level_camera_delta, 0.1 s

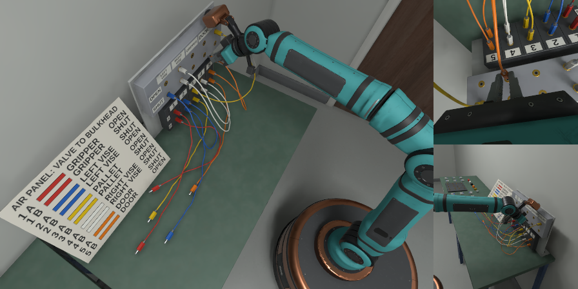R 8 678 743, -60 70 38, -53 0 -85, 14. Camera 897, 2 87 49, 100 -2 0

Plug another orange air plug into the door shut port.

R488500507499502499486
